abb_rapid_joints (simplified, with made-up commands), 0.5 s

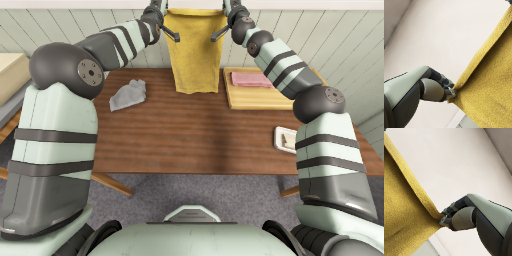R joints 100 21 94 53 3 28 -99, 814 -129 436, 88 -1 -47, 46 15 87, 0, tips 13 32 105, 18 44 106, 3 42 107, -11 38 102. L joints 126 -2 17 52 4 24 -20, 814 104 436, 88 -1 -47, -46 16 -87, 1, tips 11 -33 105, 17 -46 106, 1 -46 106, -11 -39 102. Torso joints 701. Base. Head 0 55. Camera 129 0 623, 57 0 -82, 0 -100 0
T_ROB_R: MoveAbsJ [99.7,20.6,93.9,53.3,2.8,27.9,-99.3], v10, fine, tool0;
T_ROB_R: g_MoveTo 0.0;
T_ROB_R: Set_thumb [12.9,31.8,105.1];
T_ROB_R: Set_index [18.1,44.2,105.9];
T_ROB_R: Set_middle [3.0,41.8,107.2];
T_ROB_R: Set_ring [-10.9,37.9,102.5];
T_ROB_L: MoveAbsJ [126.0,-1.6,16.9,51.7,3.6,24.5,-20.0], v10, fine, tool0;
T_ROB_L: g_MoveTo 0.6;
T_ROB_L: Set_thumb [11.3,-32.8,105.2];
T_ROB_L: Set_index [17.3,-46.1,106.3];
T_ROB_L: Set_middle [1.0,-46.0,106.4];
T_ROB_L: Set_ring [-10.6,-38.5,101.8];
Set_torso [701.4];
Set_base [0.0,0.0,0.0];
Set_head [0.0,55.1];

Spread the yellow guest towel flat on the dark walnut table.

T_ROB_R: MoveAbsJ [97.2,26.8,97.5,66.9,7.8,35.3,-98.8], v150, fine, tool0;
T_ROB_R: Set_thumb [17.4,67.8,84.6];
T_ROB_R: Set_index [15.2,23.1,94.7];
T_ROB_R: Set_middle [4.6,27.5,98.7];
T_ROB_R: Set_ring [-10.9,37.8,102.5];
T_ROB_L: MoveAbsJ [131.8,0.2,17.6,65.7,5.1,28.8,-19.0], v150, fine, tool0;
T_ROB_L: g_MoveTo 0.0;
T_ROB_L: Set_thumb [17.8,-70.6,83.1];
T_ROB_L: Set_index [15.9,-23.7,94.6];
T_ROB_L: Set_middle [4.1,-34.1,99.7];
